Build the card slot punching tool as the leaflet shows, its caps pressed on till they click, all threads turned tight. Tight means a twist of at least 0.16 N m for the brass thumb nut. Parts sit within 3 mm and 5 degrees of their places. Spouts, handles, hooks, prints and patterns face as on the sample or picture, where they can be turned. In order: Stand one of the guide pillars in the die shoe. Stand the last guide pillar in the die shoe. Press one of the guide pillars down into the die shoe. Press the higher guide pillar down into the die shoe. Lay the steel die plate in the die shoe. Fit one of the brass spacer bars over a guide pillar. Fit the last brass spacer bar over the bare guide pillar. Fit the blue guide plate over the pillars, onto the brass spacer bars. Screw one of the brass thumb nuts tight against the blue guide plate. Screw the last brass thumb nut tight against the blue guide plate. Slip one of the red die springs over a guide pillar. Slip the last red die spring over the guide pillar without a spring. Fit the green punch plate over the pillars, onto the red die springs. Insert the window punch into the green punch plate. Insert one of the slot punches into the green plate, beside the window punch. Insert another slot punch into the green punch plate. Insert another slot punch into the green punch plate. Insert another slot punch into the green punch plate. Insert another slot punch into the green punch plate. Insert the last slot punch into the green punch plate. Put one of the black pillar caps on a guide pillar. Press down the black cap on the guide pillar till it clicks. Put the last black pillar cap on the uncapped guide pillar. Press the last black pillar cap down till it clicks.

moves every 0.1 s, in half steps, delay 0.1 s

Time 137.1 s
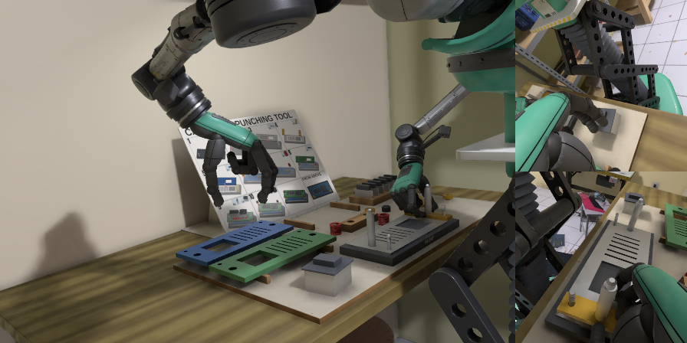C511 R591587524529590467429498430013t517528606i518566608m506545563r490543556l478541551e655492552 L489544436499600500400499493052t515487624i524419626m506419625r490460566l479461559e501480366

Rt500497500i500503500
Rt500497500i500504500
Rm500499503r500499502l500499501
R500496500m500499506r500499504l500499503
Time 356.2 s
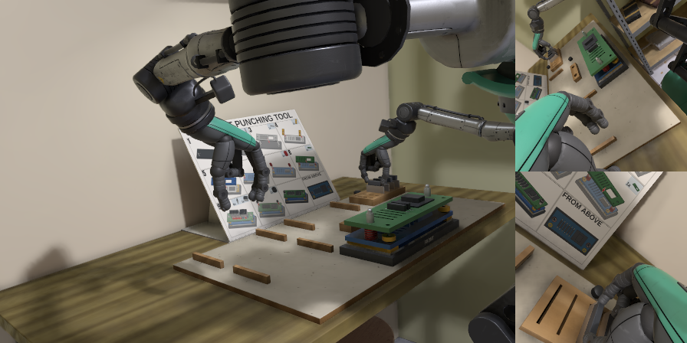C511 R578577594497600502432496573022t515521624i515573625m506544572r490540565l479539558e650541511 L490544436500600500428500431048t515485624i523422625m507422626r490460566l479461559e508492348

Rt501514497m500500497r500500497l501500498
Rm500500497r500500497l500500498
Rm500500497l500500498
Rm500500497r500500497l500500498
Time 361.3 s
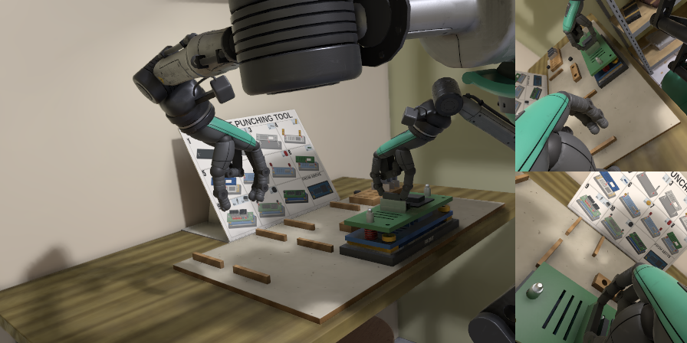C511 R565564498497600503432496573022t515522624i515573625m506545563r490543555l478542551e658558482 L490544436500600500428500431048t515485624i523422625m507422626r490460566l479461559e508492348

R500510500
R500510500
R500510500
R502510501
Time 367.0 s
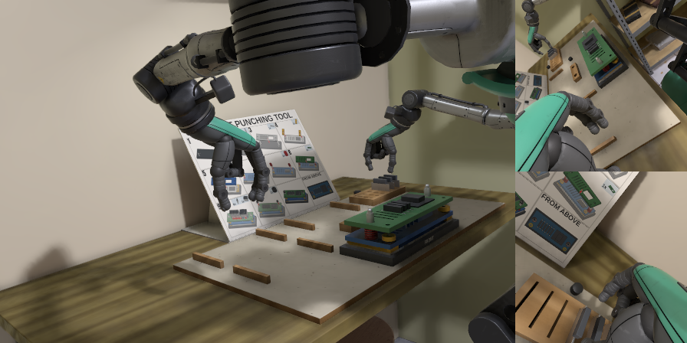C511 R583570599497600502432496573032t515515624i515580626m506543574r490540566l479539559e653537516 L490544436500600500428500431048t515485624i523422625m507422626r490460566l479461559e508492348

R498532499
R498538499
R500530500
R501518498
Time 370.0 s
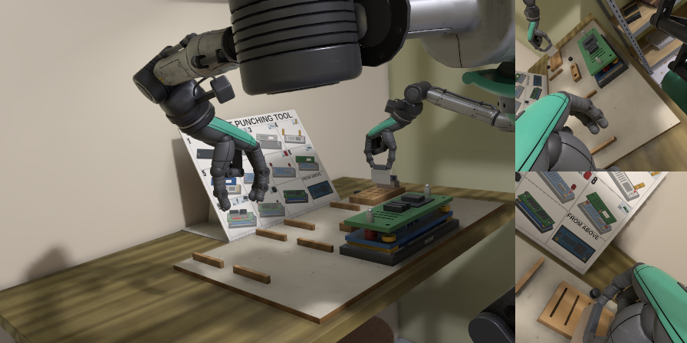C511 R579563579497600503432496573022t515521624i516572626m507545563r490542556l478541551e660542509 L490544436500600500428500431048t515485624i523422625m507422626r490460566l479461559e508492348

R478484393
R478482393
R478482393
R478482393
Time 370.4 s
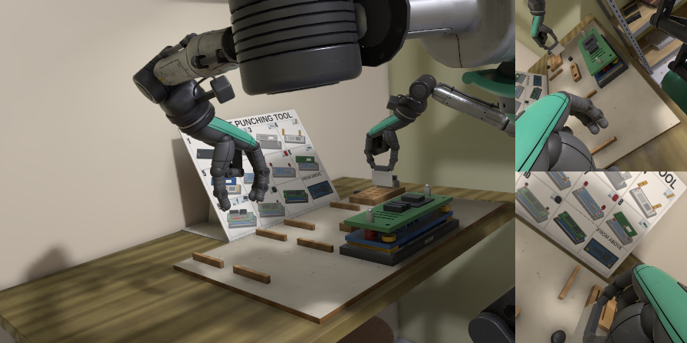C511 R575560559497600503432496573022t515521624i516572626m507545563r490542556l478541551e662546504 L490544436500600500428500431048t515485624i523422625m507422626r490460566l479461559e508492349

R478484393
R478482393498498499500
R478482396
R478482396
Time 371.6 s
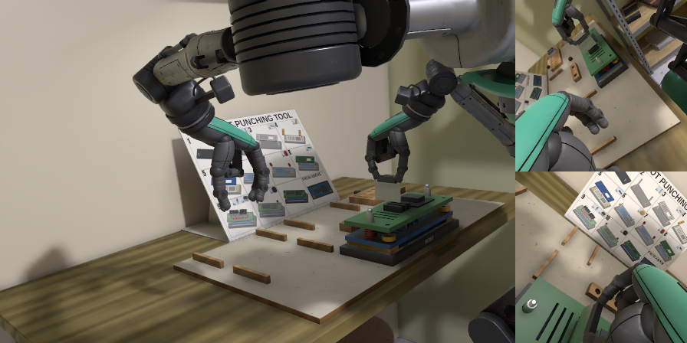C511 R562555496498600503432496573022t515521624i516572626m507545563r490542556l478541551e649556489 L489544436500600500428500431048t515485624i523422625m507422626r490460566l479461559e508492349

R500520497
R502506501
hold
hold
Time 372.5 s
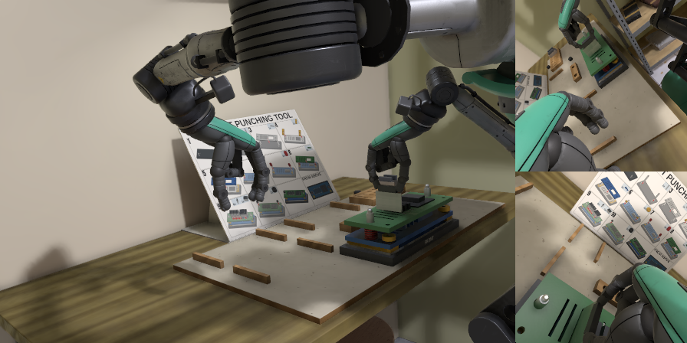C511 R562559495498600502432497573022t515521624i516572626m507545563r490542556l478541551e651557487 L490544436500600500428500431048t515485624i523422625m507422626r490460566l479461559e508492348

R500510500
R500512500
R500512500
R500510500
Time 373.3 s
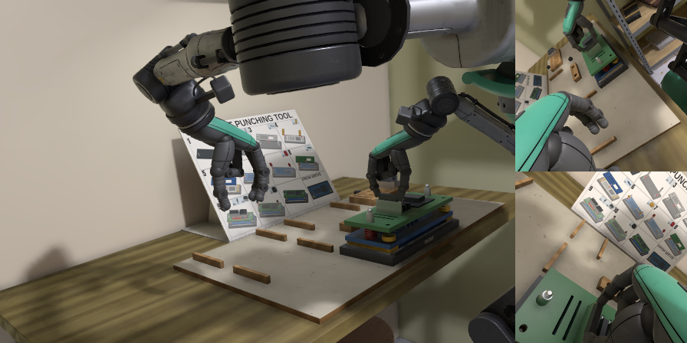C511 R562563495498600502432497573022t515521624i516572626m507545563r490542556l478541551e654557486 L489544436500600500428500431048t515485624i523422625m507422626r490460566l479461559e508492348

R500510500t502514497r500501500e508498506
R500510500
R500510500
R501512498
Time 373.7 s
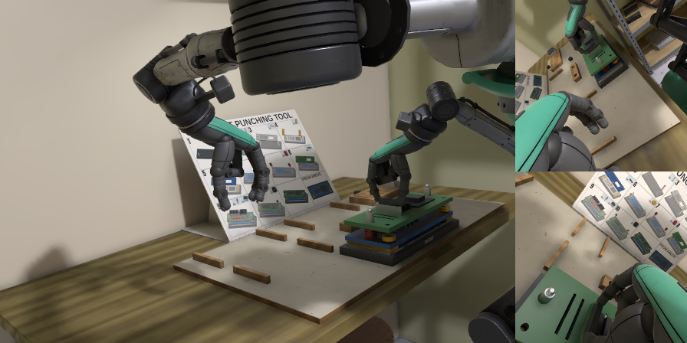C511 R562566495497600502432497573022t516521624i516572626m507545563r490543556l478541551e656557486 L490544436500600500428500431048t515485624i523422625m507422626r490460566l479461559e508492348

R501512498
R500510500
R500510500
R500510500
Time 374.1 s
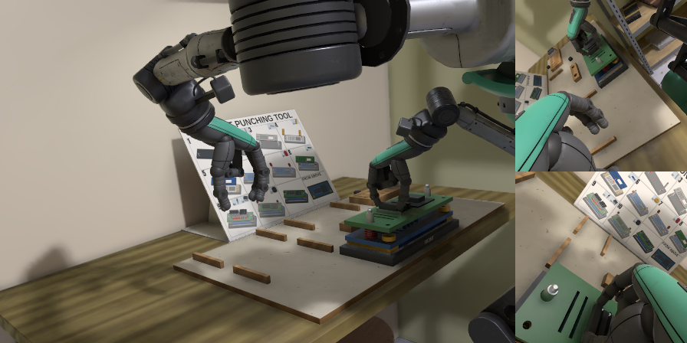C511 R562568495498600502432497573022t516521624i516572626m507545563r490543556l478541551e657557486 L490544436500600500428500431048t515485624i523422625m507422626r490460566l479461559e508492348

R500510500
R500510500
hold
R500498500
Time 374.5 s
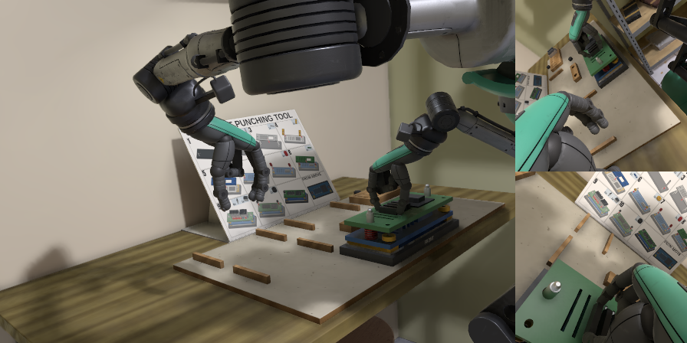C511 R562570495497600502432496573022t516521624i516572626m507545563r490543556l478541551e658557486 L490544436500600500428500431048t515485624i523422625m507422626r490460566l479461559e508492348

R500498500
hold
hold
hold
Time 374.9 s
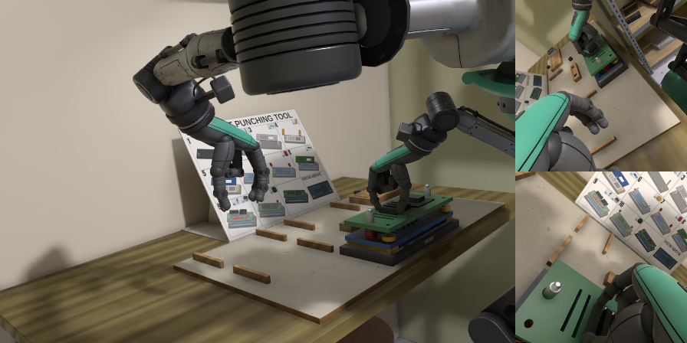C511 R562570496498600502432497573022t516521624i516572626m507545563r490543556l478541551e658557486 L489544436500600500428500431048t515485624i523422625m507422626r490460566l479461559e508492348

hold
Rt501510498i501489498
Rt500503500i500497500
Rt500499500i500501500
Rt500499500i500501500
Rt500498500i500502500
Rt500498500i500502500
Rt500497500i500503500
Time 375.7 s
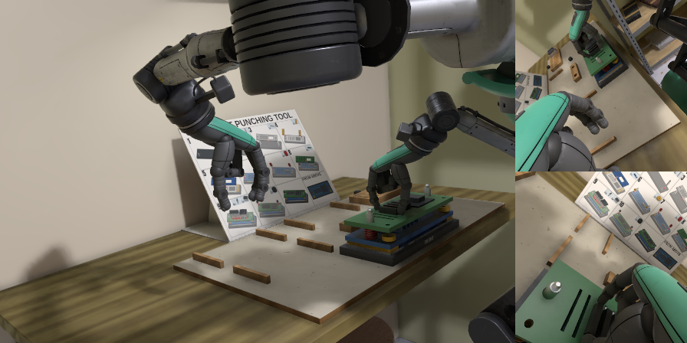C511 R562570495497600502432497573027t516518624i515576626m507545563r490543556l478541551e658557486 L490544436500600500428500431048t515485624i523422625m507422626r490460566l479461559e508492348

Rt500498500m500499503r500499502l500499501
Rm500500506r500500504l501497503
Rm500500506r500499504l501498505
R500496500t500498500i500502500m500500506
R500482500m500499505r500497504
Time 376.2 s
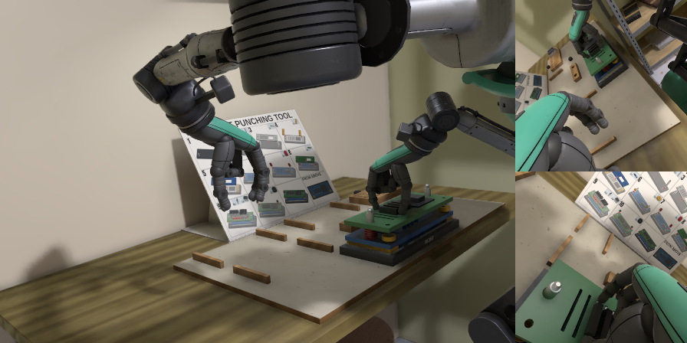C511 R562570495497600502432497573029t516516624i515577626m507544568r490543560l479539554e658557486 L490544436500600500428500431048t515485624i523422625m507422626r490460566l479461559e508492348

R502466507m500500504r500498504l500500502
R509462532r500499504
R516470562r500500502l500500502
R522486587r500500502
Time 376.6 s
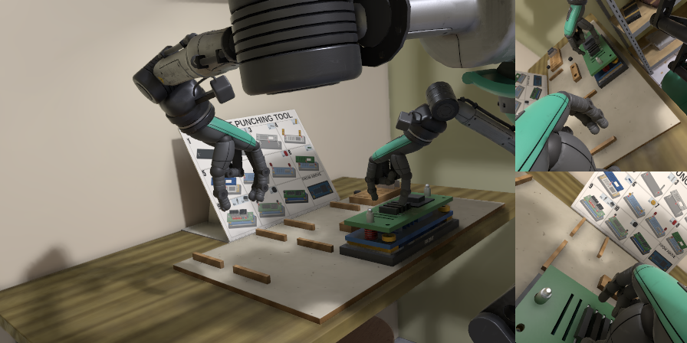C511 R562565498497600502432496573032t515515624i515579626m507544573r490540564l479539557e656556487 L489544436500600500428500431048t515485624i523422625m507422626r490460566l479461559e508492348

R524498598m500500501l500500502
R526506602502500501500
R526508602
R526508602
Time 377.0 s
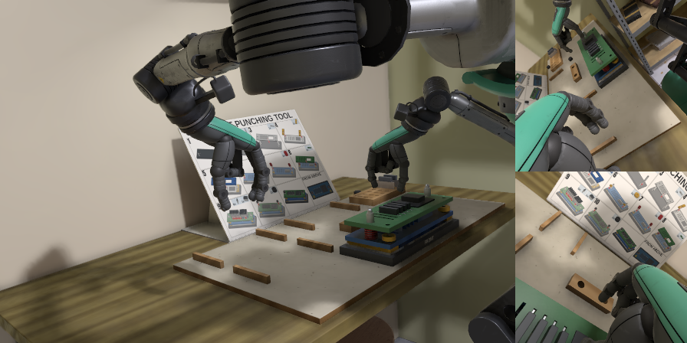C511 R567563518497600502432496573032t515515624i515579626m507544574r490540566l478539559e662553493 L490544436500600500428500431048t515485624i523422625m507422626r490460566l479461559e508492348

R526508602
R524508604
R524508604
R526506602
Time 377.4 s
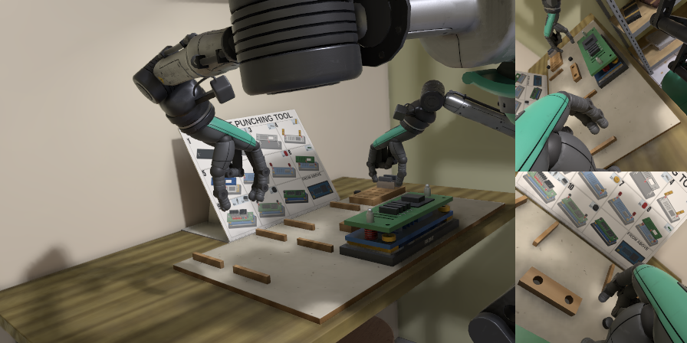C511 R573565542497600502432496573032t515515624i515579626m507544574r490540566l478539559e668548500 L490544436500600500428500431048t515485624i523422625m507422626r490460566l479461559e508492348

R526506602
R524506601
R524506601
R526508602
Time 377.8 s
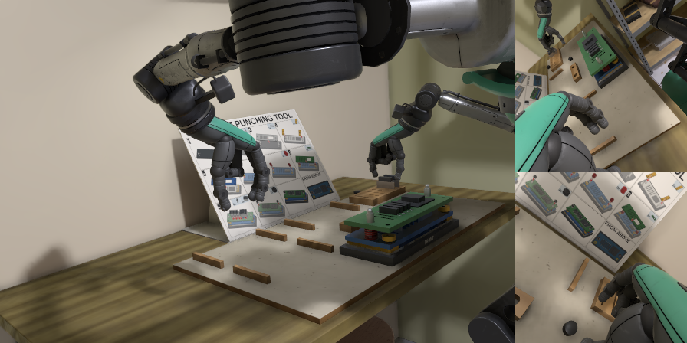C511 R578566561497600502432496573032t515515624i515579626m507544574r490540566l478539559e668544505 L490544436500600500428500431048t515485624i523422625m507422626r490460566l479461559e508492348

R526508602
R526506602
R524506601
R523506595
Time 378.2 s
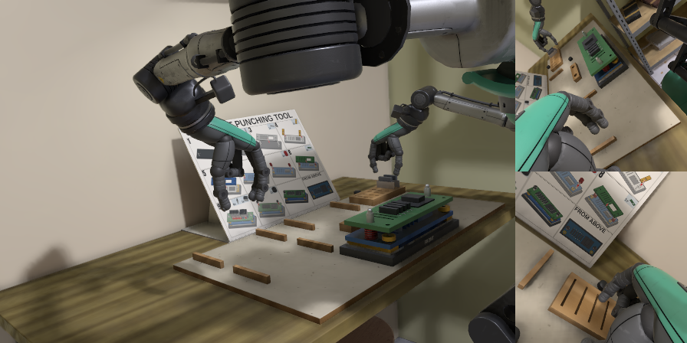C511 R583568583497600502432496573032t515515624i515579626m507544574r490540566l478539559e664539511 L490544436500600500428500431048t515485624i523422625m507422626r490460566l479461559e508492348

R520506586
R515504564
R508502539
R504502518
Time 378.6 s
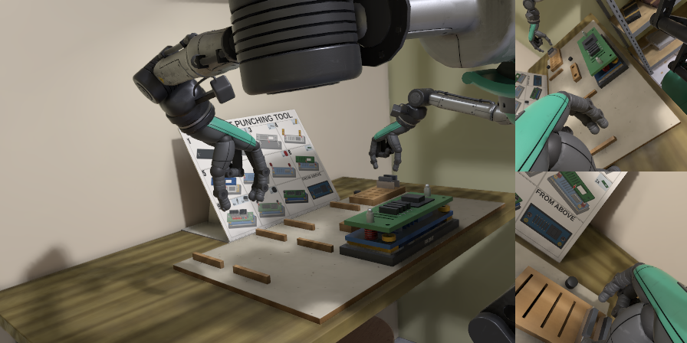C511 R587569601496600502432496573032t515515624i515579626m507544574r490540566l478539559e658534518 L490544436500600500428500431048t515485624i523422625m507422626r490460566l479461559e508492348

hold
hold
hold
hold
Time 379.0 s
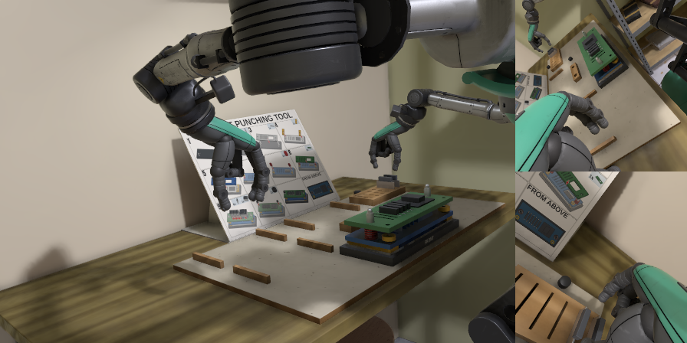C511 R588569604496600503432496573032t515515624i515579626m507544574r490540566l478539559e657533519 L490544436500600500428500431048t515485624i523422625m507422626r490460566l479461559e508492348

R500514500
R498530499
R498538499
R500532500
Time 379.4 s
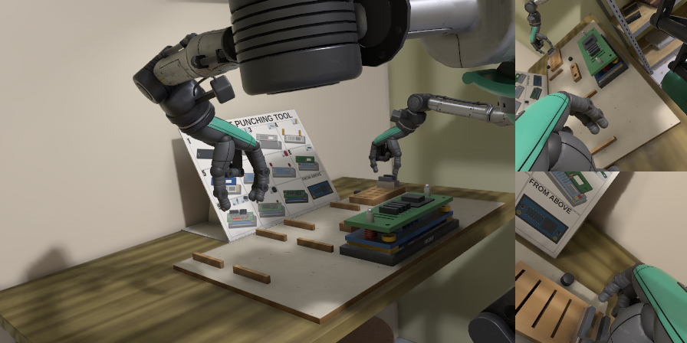C511 R588574603496600503432496573032t515515624i515579626m507544574r490540566l478539559e656534518 L490544436500600500428500431048t515485624i523422625m507422626r490460566l479461559e508492348

R500518500
hold
R500500500
Rt500503500i500497500
Rt500505500i500495500
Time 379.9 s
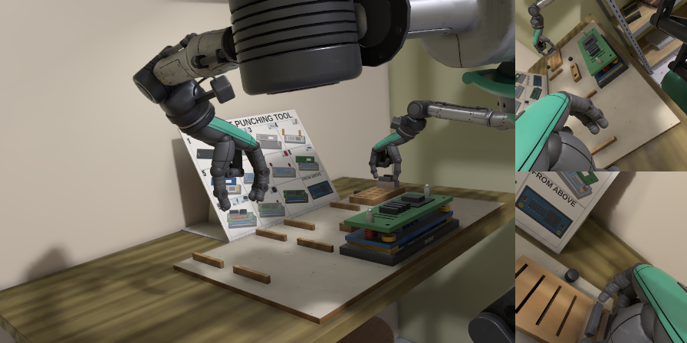C511 R588577604496600503432496573031t515515624i515579626m507544574r490540566l478539559e656535517 L490544436500600500428500431048t515485624i523422625m507422626r490460566l479461559e508492348

Ri500494500
Rt500504500i500494500
Rt500504500i500495500
Rt500501500i500498500
Rt500506499i501493498m500500499r500500499l501500499
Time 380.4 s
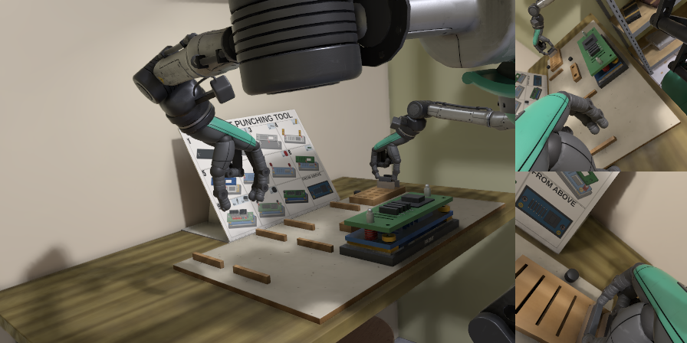C511 R588577604496600503432496573024t516519625i515573626m507544574r490540566l478539559e656535517 L490544436500600500428500431048t515485624i523422625m507422626r490460566l479461559e508492348

Rt500511498i501487497m500500497r500500497l501500497
Rt500514497i501485496
Rt501514497i501486497m500500497r500500497l501500497
Rt501515497i502485497m500500497r500500497l501501497
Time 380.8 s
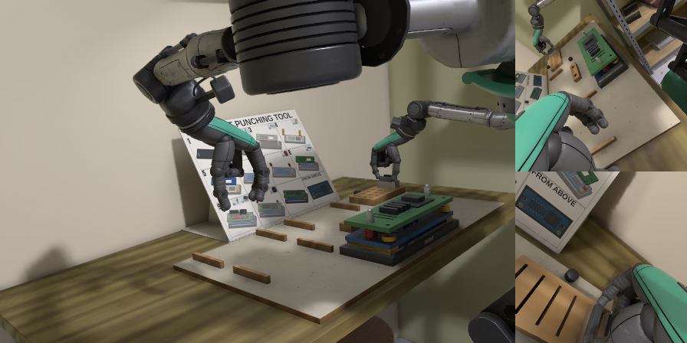C511 R588577604496600503432496573022t515520624i515572625m507544571r490540563l479539556e656535517 L490544436500600500428500431048t515485624i523422625m507422626r490460566l479461559e508492348

Rm500500497r500500497
Rm500500497r500500497l500500498
R501496498m500500497r500500497l500500498
R501480498
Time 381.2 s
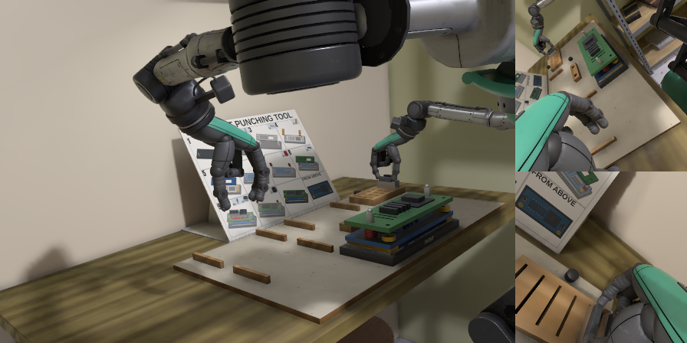C511 R588577603496600503432496573022t515520624i515572625m507544567r491540559l479539553e656535517 L490544436500600500428500431048t515485624i523422625m507422626r490460566l479461559e508492348

R499460494m500500497r500501498l500501498
R493444472
R487440445m500500497r499501499l500501499
R478456416
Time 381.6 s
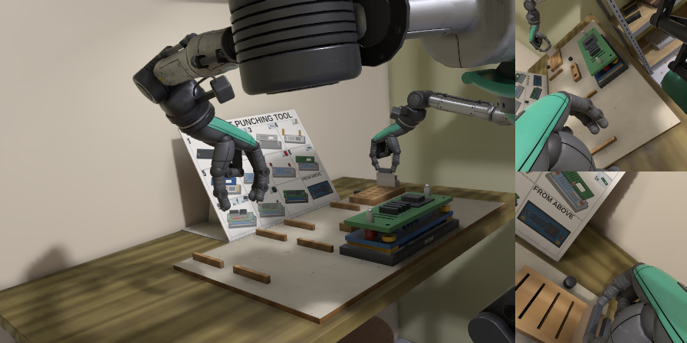C511 R587569600496600503432495573022t515520624i515571625m507544565r491541558l479540551e658534517 L489544436500600500428500431048t515485624i523422625m507422626r490460566l479461559e508492348

R474472398m500501498r499501499l500501499
R472484388
R472484388
R470484387r500502499
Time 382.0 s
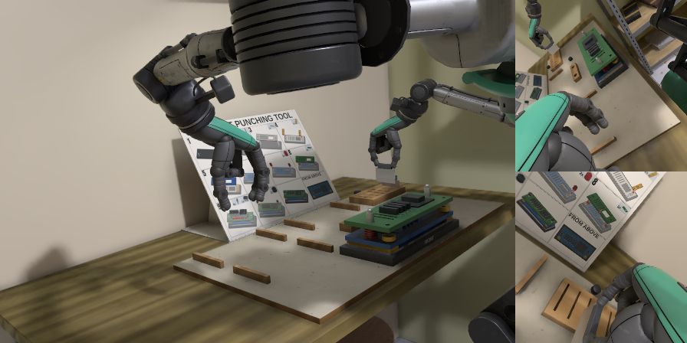C511 R581562576496600504432495573023t515520624i515571625m507545562r490541557l478542551e666540510 L490544436500600500428500431048t515485624i523422625m507422626r490460566l479461559e508492348

R470484387
R470484387498498499500
R470484387
R472484388
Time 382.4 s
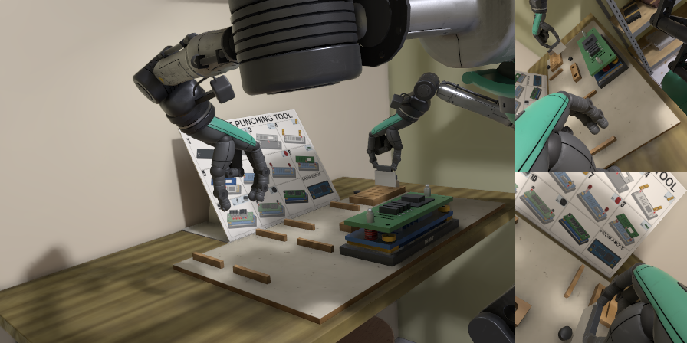C511 R574559552497600504432495573023t515520624i515571625m507545562r490543556l478542550e667544505 L490544436500600500428500431048t515485624i523422625m507422626r490460566l479461559e508492349

R472482388
R472482388
R470484390
R470484390
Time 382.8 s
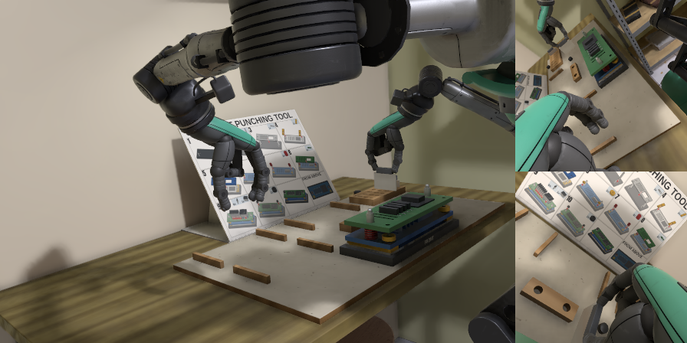C511 R569556532497600503432495573023t515520624i515571625m507545562r490543556l478542550e663548502 L490544436500600500428500431048t515485624i523422625m507422626r490460566l479461559e508492349

R470482390e456514485
R470482390e451514485
R474484392
R474496398
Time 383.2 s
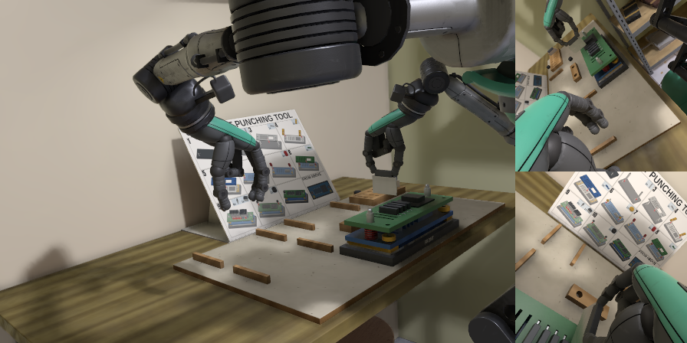C511 R563553508497600503432496573023t515520624i515571625m507545562r490543556l478542550e654551498 L490544436500600500428500431048t515485624i523422625m507422626r490460566l479461559e508492348

R478508410
R485522441
R494530475
R499524494
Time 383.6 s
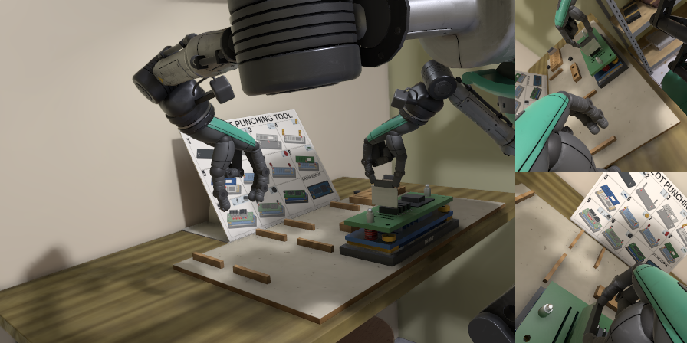C511 R559556492497600503432496573023t515520624i515571625m507545562r490543556l478542550e647554492 L489544436500600500428500431048t515485624i523422625m507422626r490460566l479461559e508492349

hold
hold
hold
hold
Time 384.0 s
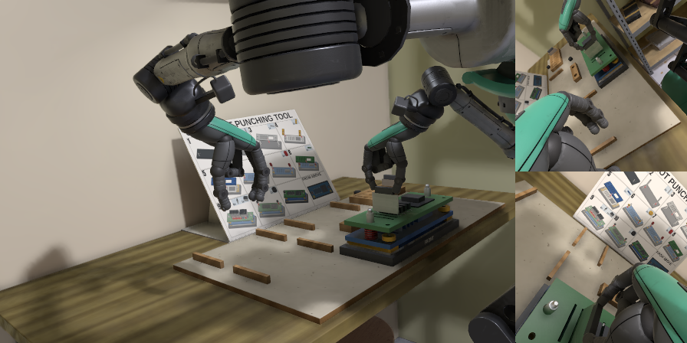C511 R559558492497600503432496573023t515520624i515571625m507545562r490543556l478542550e648554492 L490544436500600500428500431048t515485624i523422625m507422626r490460566l479461559e508492348

R500498503500500503500
R500500503499502504500
R502504501500502503500
R500508500t502515497
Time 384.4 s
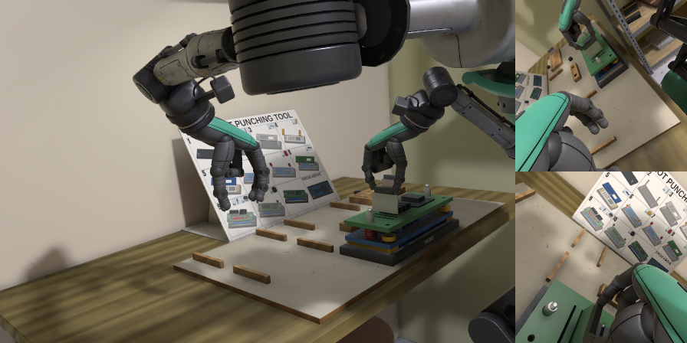C511 R559558493496600503432495574023t515520624i515571625m507545562r490543556l478542550e649555491 L490544436500600500428500431048t515485624i523422625m507422626r490460566l479461559e508492348

R498512499
R501512498
R503510500
R502510501
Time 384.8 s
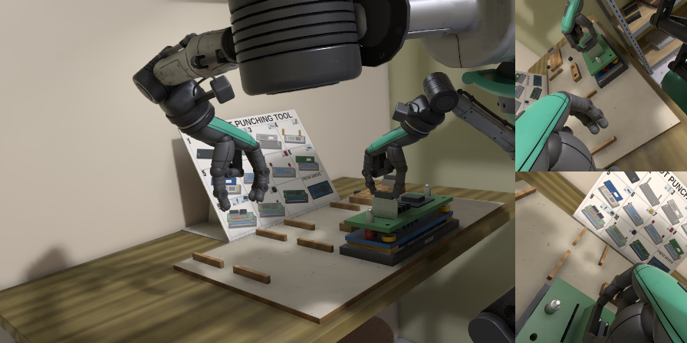C511 R559561493496600503432495573023t516520624i515571625m507545562r490543556l478542550e651555491 L489544436500600500428500431048t515485624i523422625m507422626r490460566l479461559e508492348

R500510500
R500510500
R500510500
R500512500
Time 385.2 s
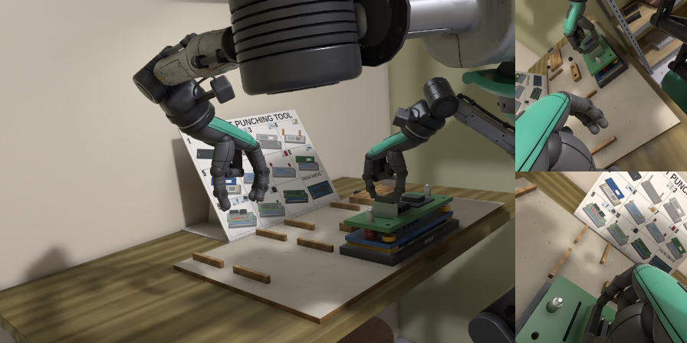C511 R559563493496600503432495574023t516520624i515571625m507545562r490543556l478542550e652555491 L490544436500600500428500431048t515485624i523422625m507422626r490460566l479461559e508492348

R500510500
R501510498
R501510498
R500510500
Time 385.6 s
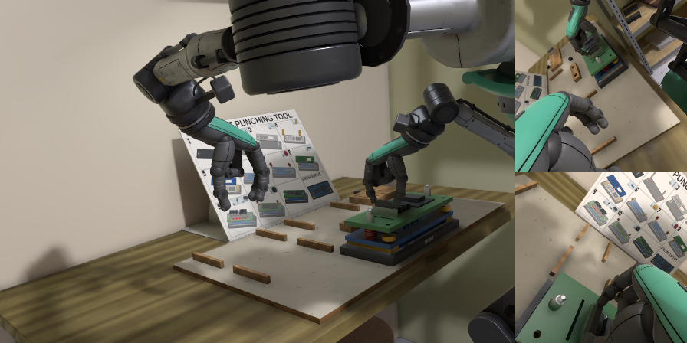C511 R559566493496600503433495574023t516520624i515572625m507545562r490543556l478542550e654555490 L489544436500600500428500431048t515485624i523422625m507422626r490460566l479461559e508492348

R500510500
R501510498
R501510498
R500512500
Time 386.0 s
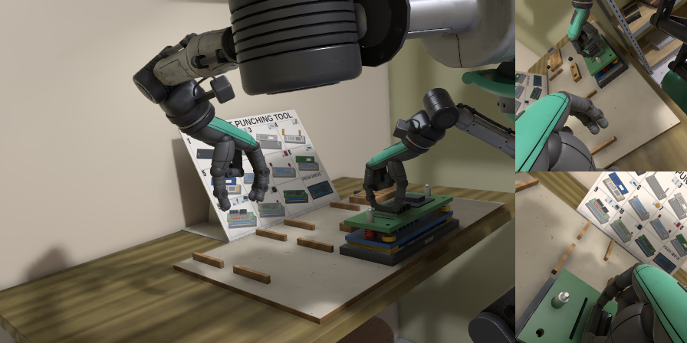C511 R559568493496600503432495574023t516521624i515572626m507545562r490543556l478542550e655555490 L490544436500600500428500431048t515485624i523422625m507422626r490460566l479461559e508492348

R500512500
R503510500
hold
R500498500
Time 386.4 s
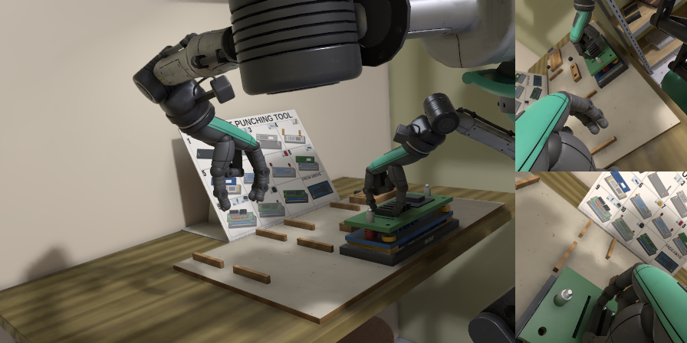C511 R559570493495600503432494573023t516521624i515572626m507545562r490543556l478542550e656555490 L490544436500600500428500431048t515485624i523422625m507422626r490460566l479461559e508492348

hold
hold
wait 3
Rt501511498i501488498
Rt500504499i500496499
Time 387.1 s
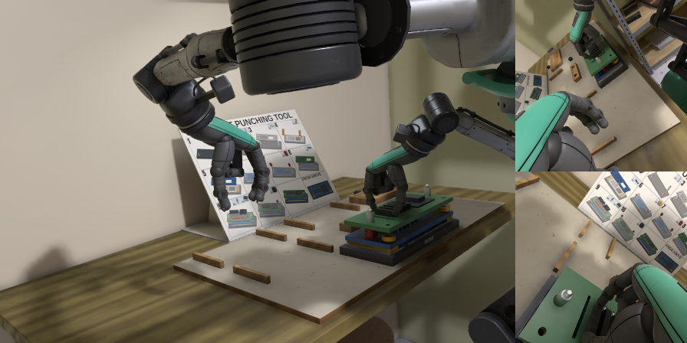C511 R559570493496600503432495573023t516521624i515572626m507545562r490543556l478542550e655555490 L490544436500600500428500431048t515485624i523422625m507422626r490460566l479461559e508492348

Rt500499500i500501500
Rt500499500i500501500
Rt500498500i500502500
Rt500498500i500502500
Rt500497500i500503500
Rt500498500m500499503r500499502l500499501
Rm500499506r500500504l500499503
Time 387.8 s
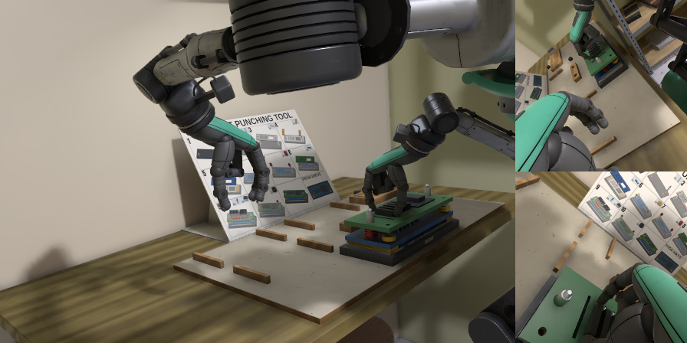C511 R559570493496600503432495574028t516517624i515576626m507545562r490543556l478542550e655555489 L490544436500600500428500431048t515485624i523422625m507422626r490460566l479461559e508492348

Rr500499504l501498506
R500498500t499498500i500502500m500500506r500498506l500500504
R502482501m500500506r500498505l500499502
R502464507r500499504l500500502
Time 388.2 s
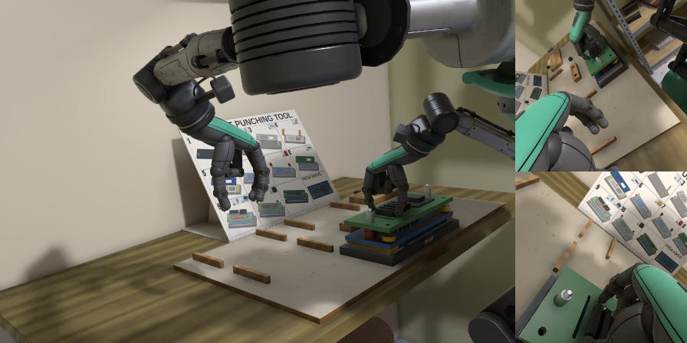C511 R559570493496600503432495574030t516516624i515577626m507544569r490542561l478540555e655555490 L490544436500600500428500431048t515485624i523422625m507422626r490460566l479461559e508492348

R511462536m500500503
R519470567r500500502
R527486593l501500502
R530500606
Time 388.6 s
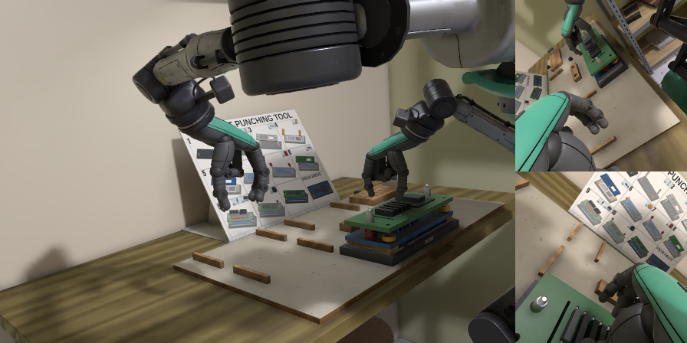C511 R561563500496600503432495573032t515515624i515579626m507544574r490540565l478540557e656554493 L489544436500600500428500431048t515485624i523422625m507422626r490460566l479461559e508492348

R532508610
R534508608l500500501
R532508607500500500500
R532508607
